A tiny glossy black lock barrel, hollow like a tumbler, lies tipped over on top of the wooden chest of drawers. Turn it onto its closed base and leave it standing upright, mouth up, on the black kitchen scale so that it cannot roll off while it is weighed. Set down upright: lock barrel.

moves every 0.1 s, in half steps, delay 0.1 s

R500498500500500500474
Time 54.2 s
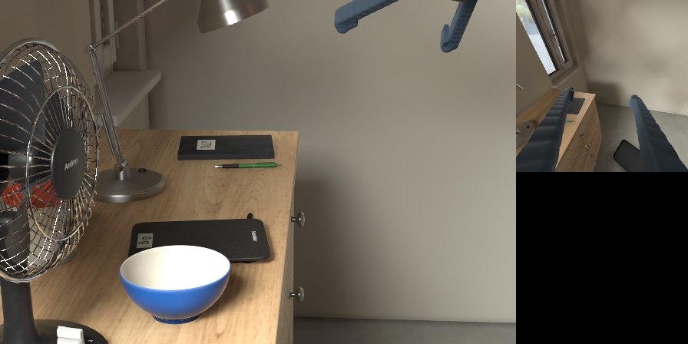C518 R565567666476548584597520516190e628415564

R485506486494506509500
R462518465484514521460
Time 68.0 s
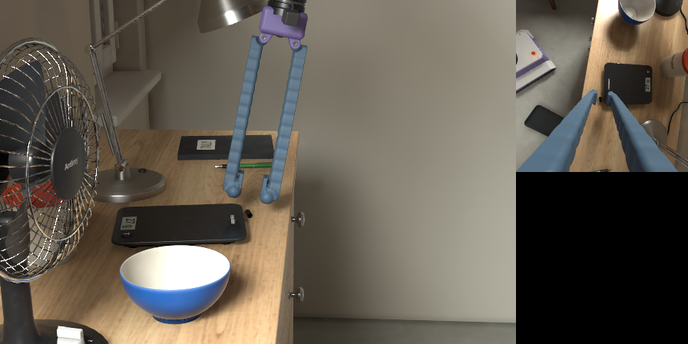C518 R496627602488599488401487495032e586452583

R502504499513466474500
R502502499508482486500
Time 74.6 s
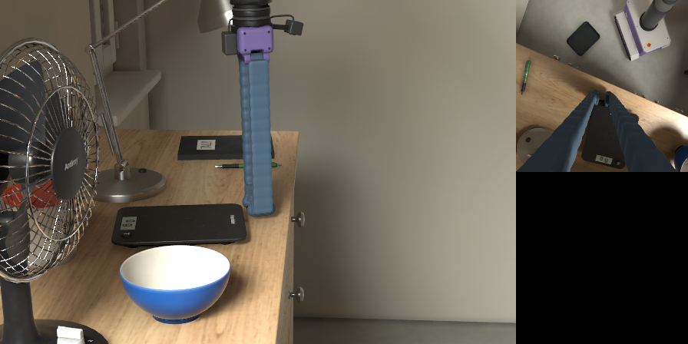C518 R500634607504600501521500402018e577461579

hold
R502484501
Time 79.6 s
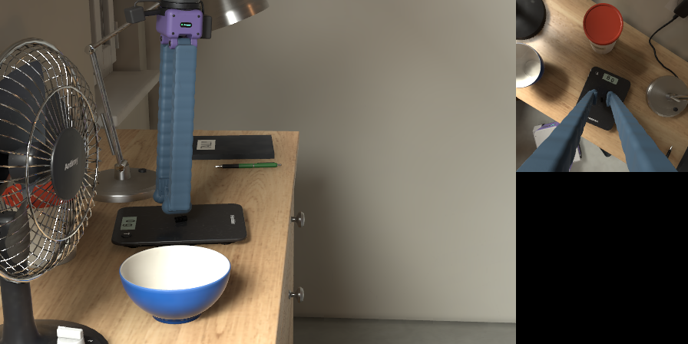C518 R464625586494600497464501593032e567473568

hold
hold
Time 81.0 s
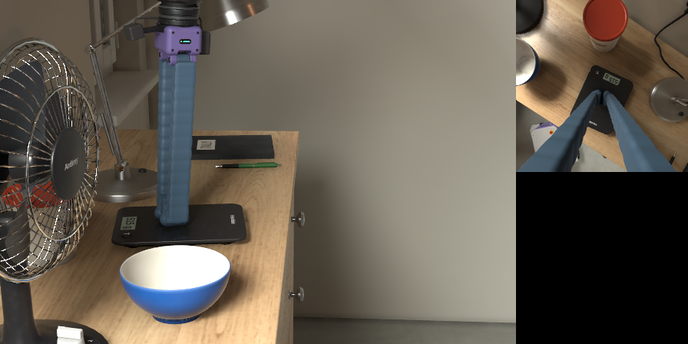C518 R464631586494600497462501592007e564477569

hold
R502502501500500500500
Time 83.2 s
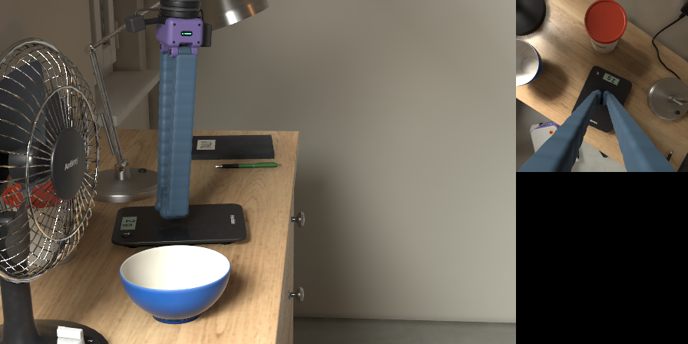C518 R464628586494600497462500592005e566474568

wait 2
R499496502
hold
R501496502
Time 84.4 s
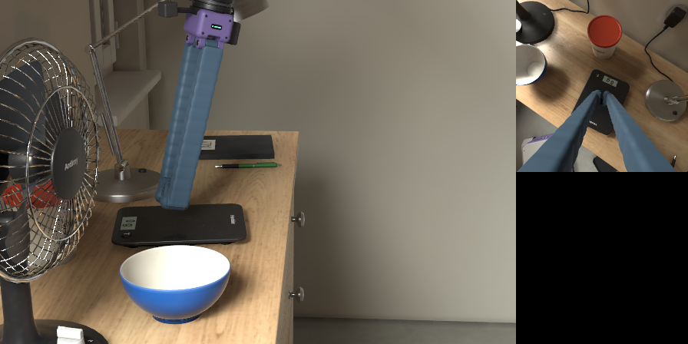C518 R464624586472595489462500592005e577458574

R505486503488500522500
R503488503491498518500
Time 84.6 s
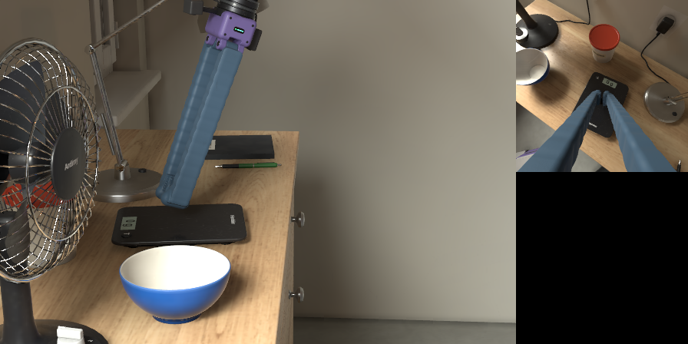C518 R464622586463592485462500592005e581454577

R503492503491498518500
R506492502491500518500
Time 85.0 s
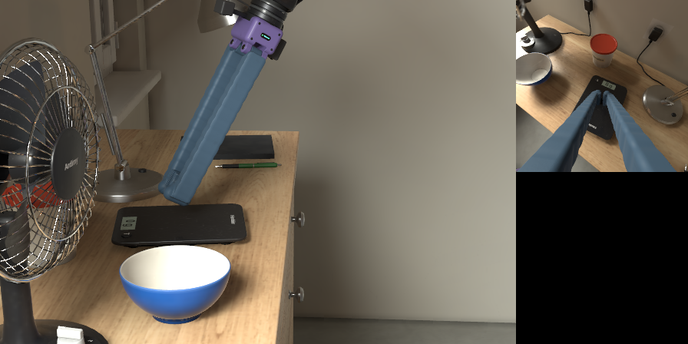C518 R465621587451585480462500592005e585451581

R502494501492500516500
R503494503489498518500
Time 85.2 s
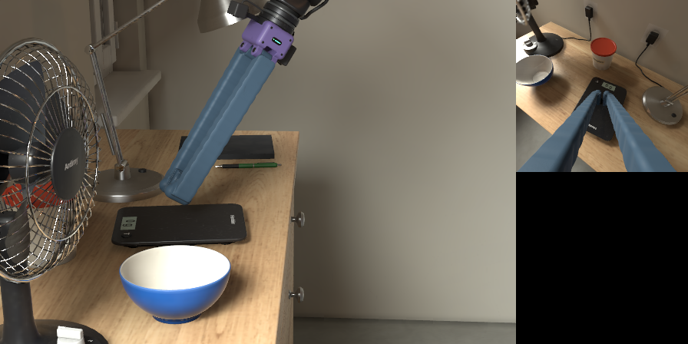C518 R465621587446581478462500592005e587451584

R504494501489498520500
R503494503490500522500
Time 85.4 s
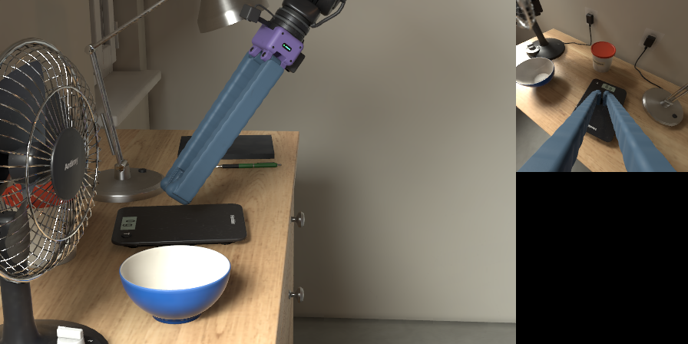C518 R466620587440576475461501592005e587452587

R504494501490500524500
R504494501486498529500
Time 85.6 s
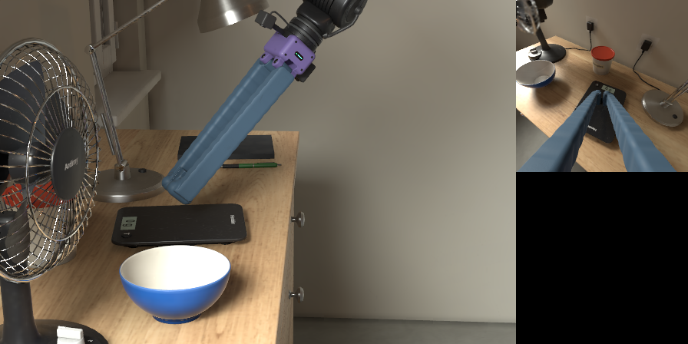C518 R466620587434570472462500592005e587454591

R505494503485498535500
R507496506484500539500
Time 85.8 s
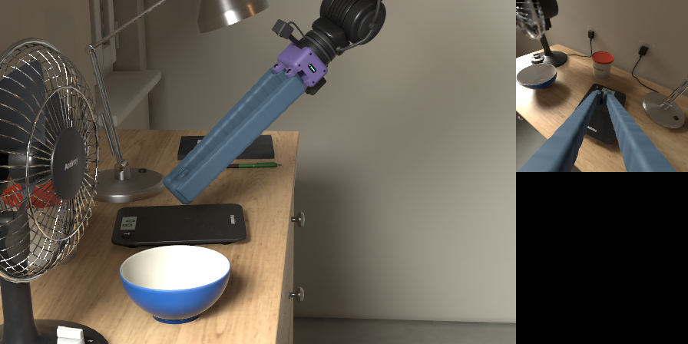C518 R467620587426560469461500592005e586459597

R507498504482500539500
R505500503482498539500
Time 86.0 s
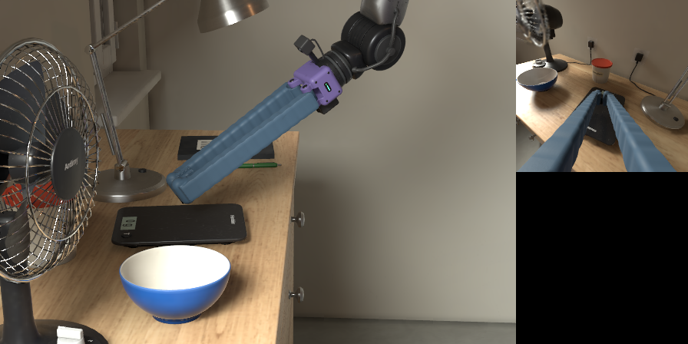C518 R467619588418547467462500593005e584467604

R508502502481498541500
R508504502481498541500
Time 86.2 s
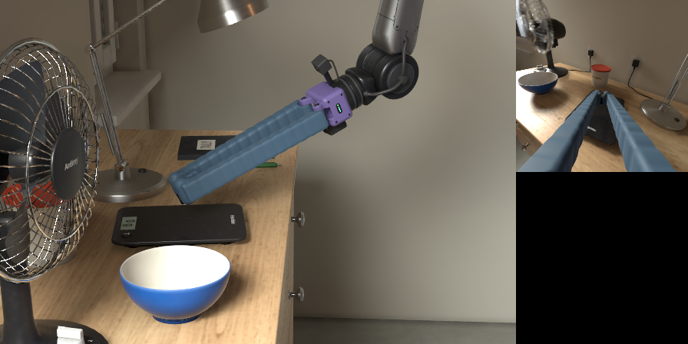C518 R468620588413533464462500592005e581479612

R506506502481498541500
R506508500482498537500
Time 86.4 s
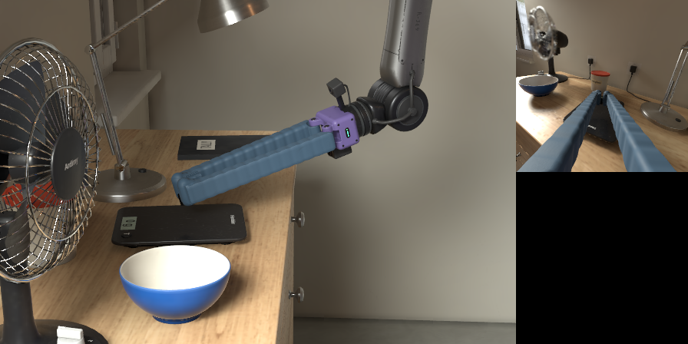C518 R468621589409519462462500592005e578493619

R507512498486500531500
R505514497490500522500
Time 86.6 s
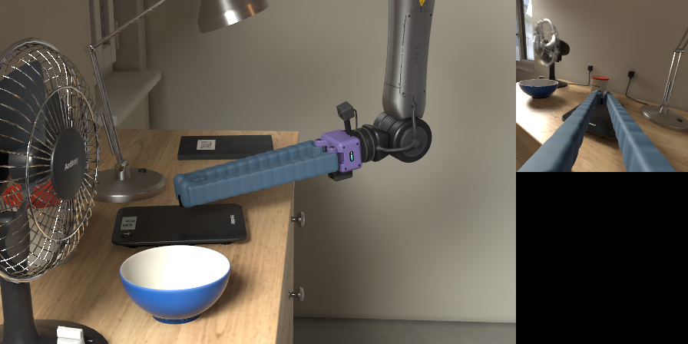C518 R469622589408507462462500592005e576507622

R503512497
R503508497
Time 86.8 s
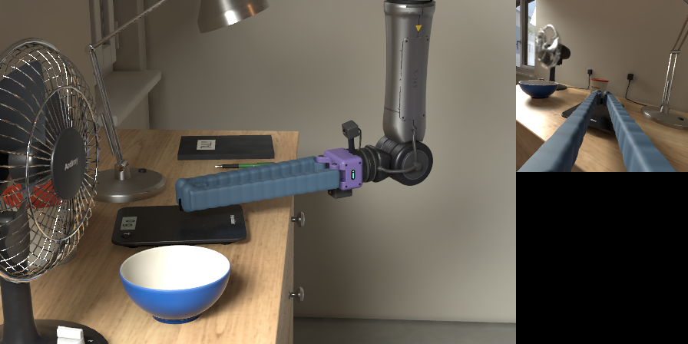C518 R469624589408502462462500592005e575513623

R501506496
R501504498
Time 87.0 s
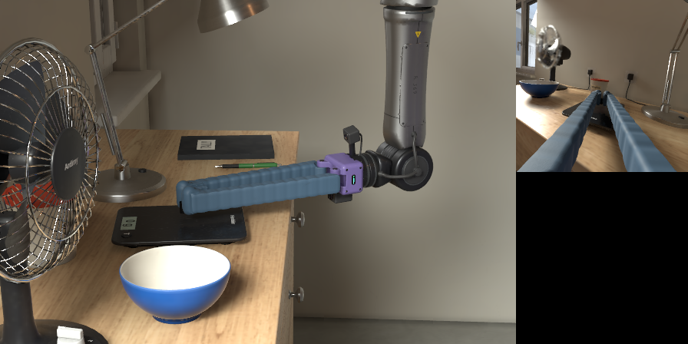C518 R469625589408502462461500592005e574514623

R501502498
hold
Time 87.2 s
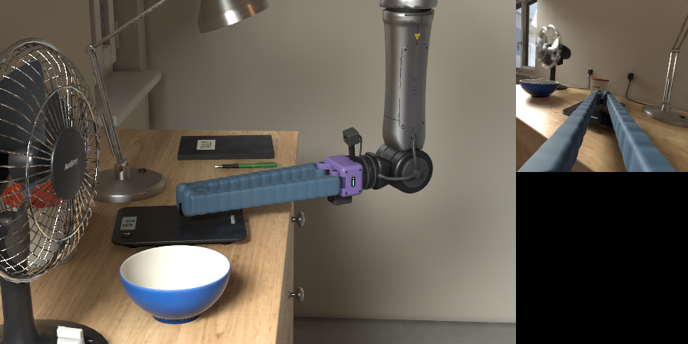C518 R469625589408502462462500592005e574515623

hold
hold
R502502501
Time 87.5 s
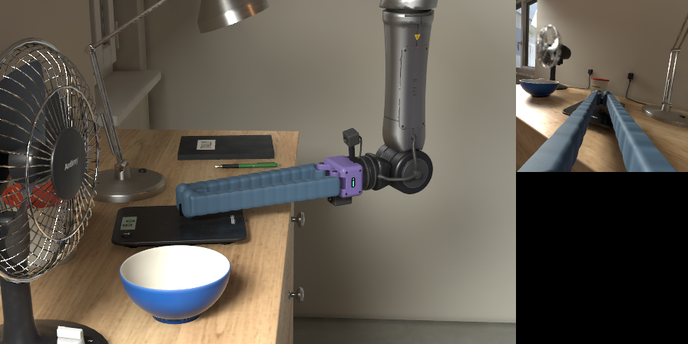C518 R469625589408502462461500592005e574515623

R502506501
R500508500
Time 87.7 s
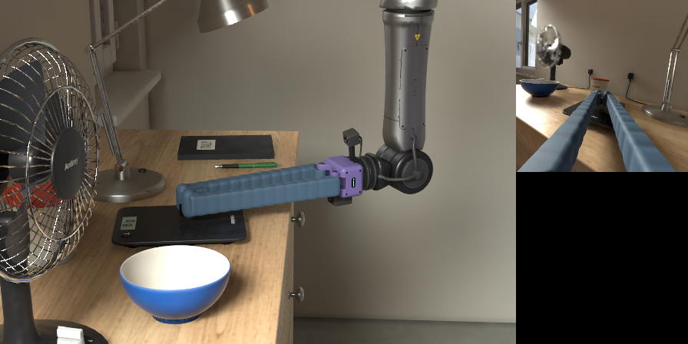C518 R469626589408502461461500592005e574516623

R500504500
R500502500
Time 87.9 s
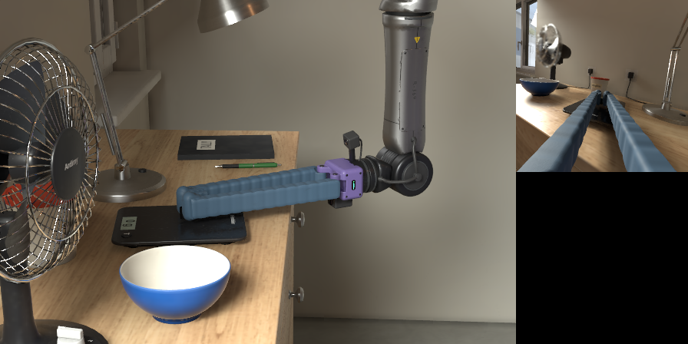C518 R469627589408502461461500592005e574517624

hold
R500500500
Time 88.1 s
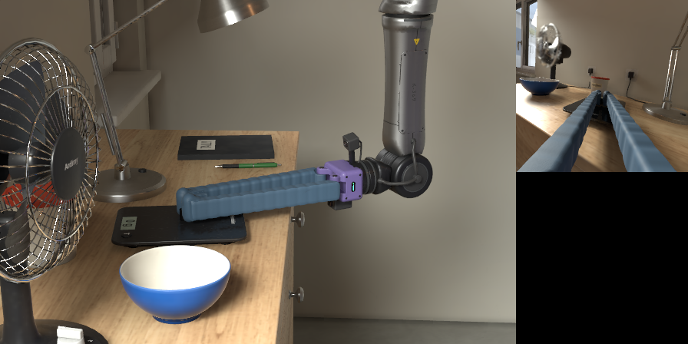C518 R469627589408502461461500592005e574517624

hold
hold
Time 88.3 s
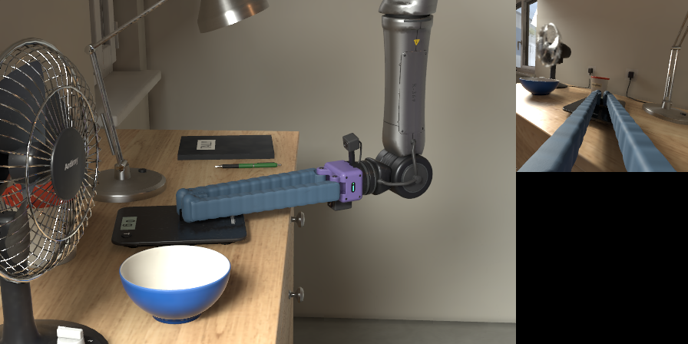C518 R469628589408502461461500592005e574517624

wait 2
R501498502500500500529
hold
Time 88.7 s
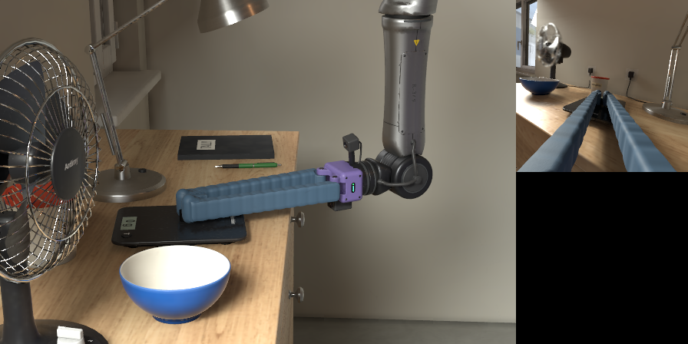C518 R469628589408502461461500592005e574517624

R500498500
hold
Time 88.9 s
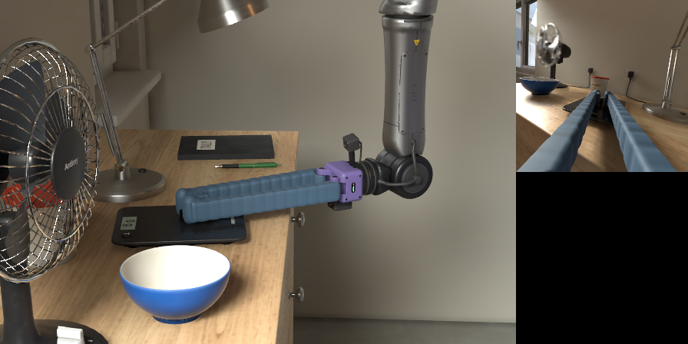C518 R469628589408502461461500592033e574517624

R504494501
R517476505502500494500
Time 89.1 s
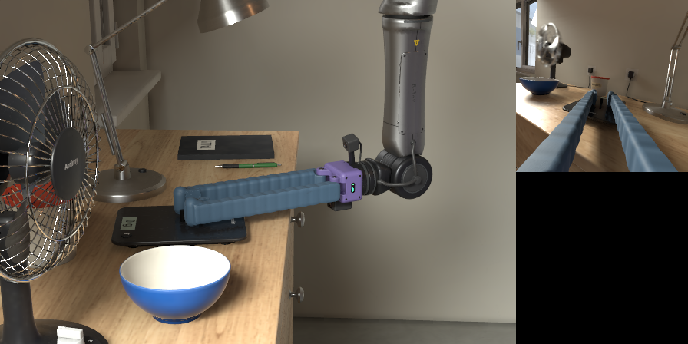C518 R469628589408502461461500592035e574517624

R531456508505502489500
R541446509507502483500
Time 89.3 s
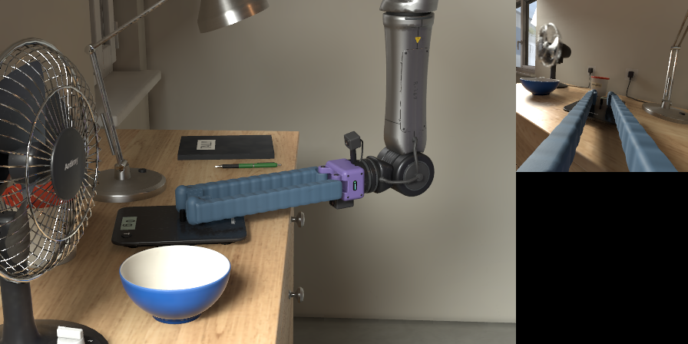C518 R472625589408504462462500593035e576508624

R544444507507502481500
R546440506508502479500
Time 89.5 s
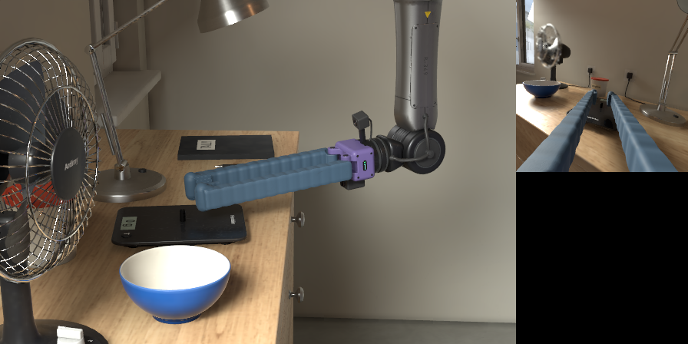C518 R476619590407511464464500593035e581495623

R550440505508502479500
R552444505508502479500
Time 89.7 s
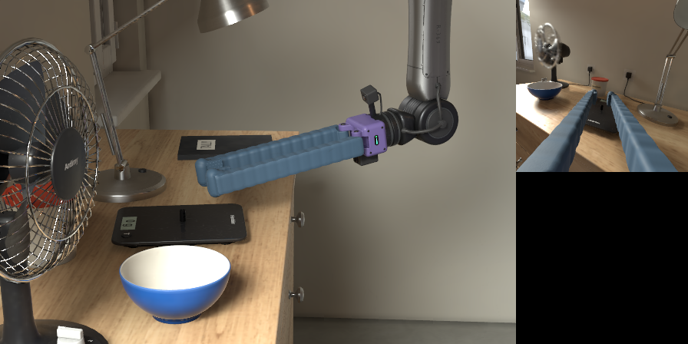C518 R481612591408519466466501594035e586480621

R554444506508502479500
R553444504508500479500
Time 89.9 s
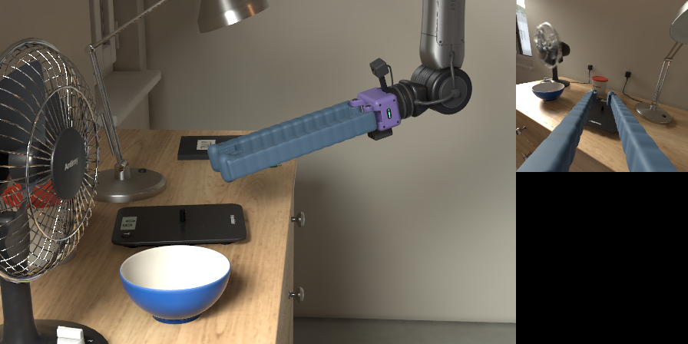C518 R487606591409527468467500595035e593466617

R547450502507500481500
R529470501
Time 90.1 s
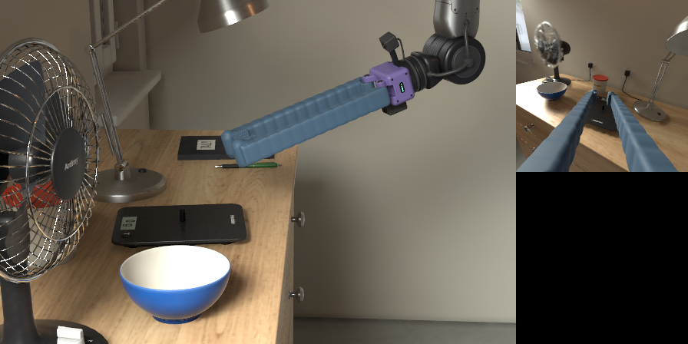C518 R493601592411534470468500595035e600454612

hold
hold
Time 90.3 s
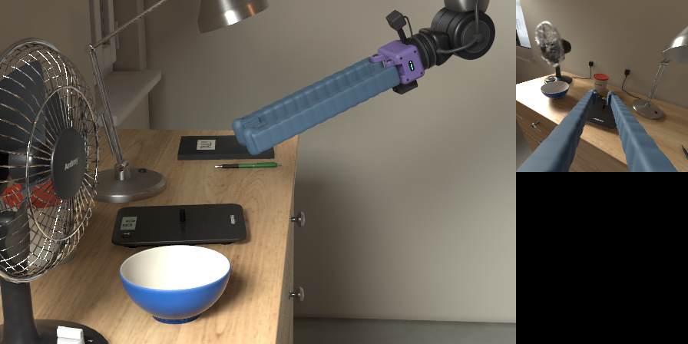C518 R496598592412537471469500595035e602452611

hold
hold
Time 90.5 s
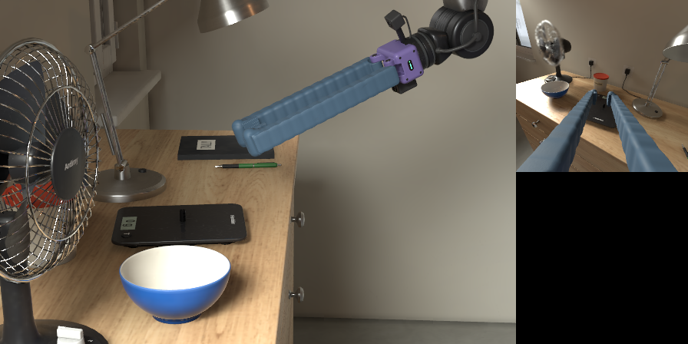C518 R495599592412537470468500595035e602452612

hold
R500498500
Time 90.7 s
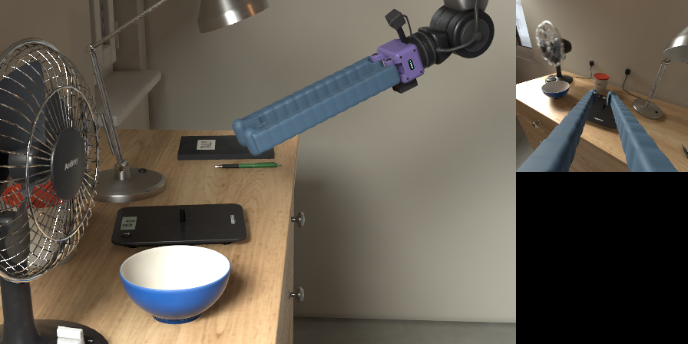C518 R495599592412537470468500595035e602452612

R499498502
hold
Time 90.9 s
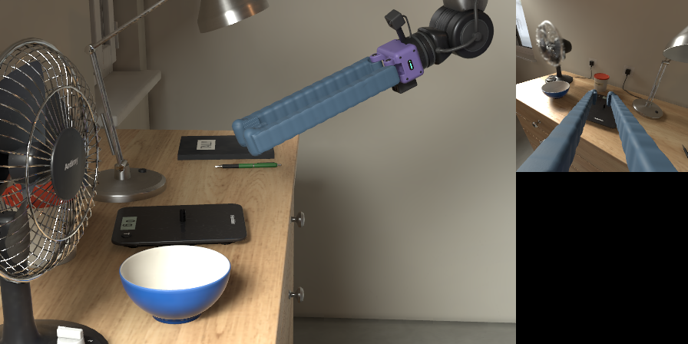C518 R495599592412537470468500595035e602452612

hold
hold
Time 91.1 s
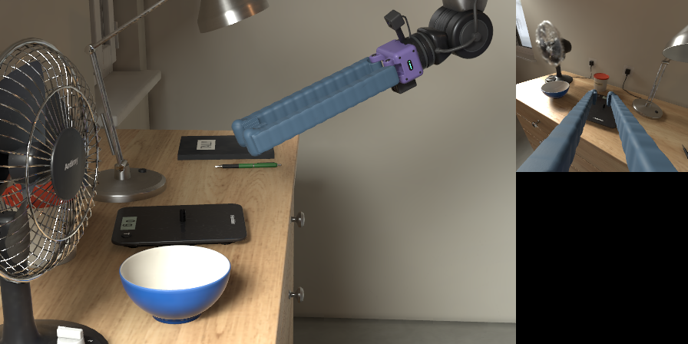C518 R495599592412537470468500595035e602452612

hold
hold
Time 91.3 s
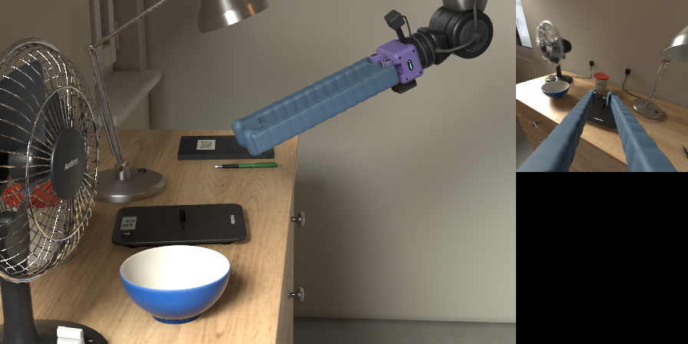C518 R495599592412537470468500595035e602452612

hold
hold
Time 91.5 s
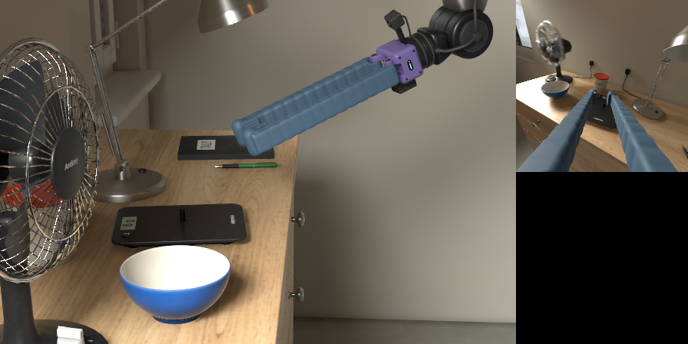C518 R495599592412537470468500595035e602452612

hold
hold
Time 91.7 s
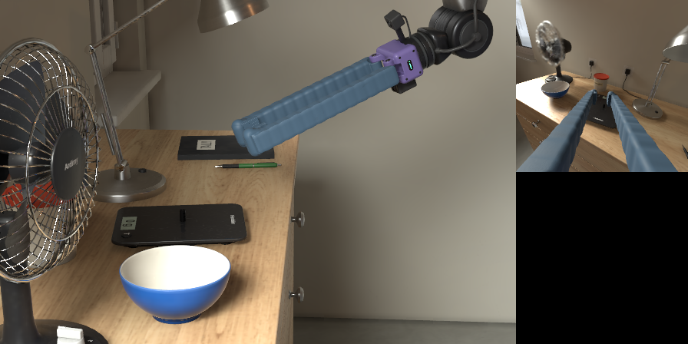C518 R495599592412537470468500595035e602452612

done
